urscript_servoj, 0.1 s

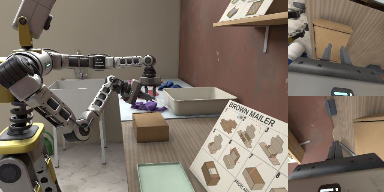R joints 34 -8 -46 94 -34 -80 -41, 564 22 205, 92 -9 -37, -37 4 -93, 0. L joints 83 24 -77 52 90 -90 -67, 590 172 163, -2 -20 -98, 100 -8 0, 28. Torso joints 476. Base. Camera 301 -1046 484, 20 95 -23, 98 -20 0
servoj([0.5931, -0.1424, -0.8103, 1.6488, -0.5879, -1.3983, -0.7089]) # right
rq_move(255) # right
servoj([1.4498, 0.4209, -1.3420, 0.9075, 1.5639, -1.5630, -1.1730]) # left
rq_move(190) # left
set_torso([0.476])
set_base([0.000, 0.000, 0.0000])

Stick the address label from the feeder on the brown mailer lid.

servoj([0.5363, -0.1989, -0.8998, 1.6067, -0.6762, -1.4031, -0.6331]) # right
rq_move(254) # right
